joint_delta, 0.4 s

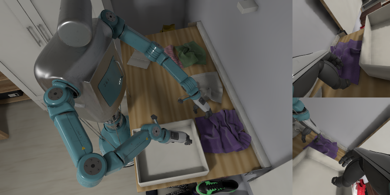R joints 85 48 -108 109 32 -47 80, 514 -169 963, 8 10 -99, 98 19 10, 48, tips 15 16 124, 21 78 125, 4 78 125. L joints 51 10 -58 57 30 -47 27, 599 63 850, 0 -5 -100, -95 31 -2, 45, tips 15 -17 124, 21 -77 125, 4 -77 125. Torso joints 392. Base. Camera 551 -520 1915, -24 49 -84, 95 28 -11

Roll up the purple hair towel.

R500500500500500500500501t500500500i500500500m500500500 L506436498336522600443501t500501500i500499500m500500500 B500500500
